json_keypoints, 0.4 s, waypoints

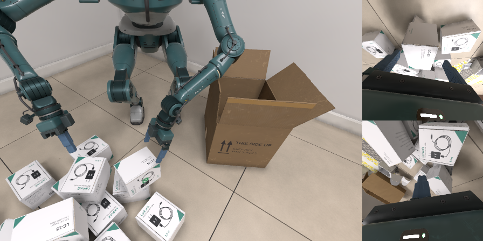R 486 -289 372, 39 24 -89, -91 -4 -41, 0. L 455 -26 279, 18 -39 -90, 93 36 3, 110. Camera 891 -6 860, -70 15 -70, 17 99 4
{"right": {"points": [438.5, -317.4, 478.3, 494.9, -288.7, 375.9, 476.8, -289.5, 367.6]}, "left": {"points": [433.3, 20.8, 387.1, 515.6, -3.3, 281.1, 394.6, -49.6, 277.0]}}

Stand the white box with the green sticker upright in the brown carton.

{"right": {"points": [439.3, -318.2, 477.9, 495.1, -288.2, 375.5, 476.9, -289.2, 367.3]}, "left": {"points": [445.6, 15.9, 380.0, 513.9, -12.7, 265.4, 399.0, -69.6, 284.5]}}
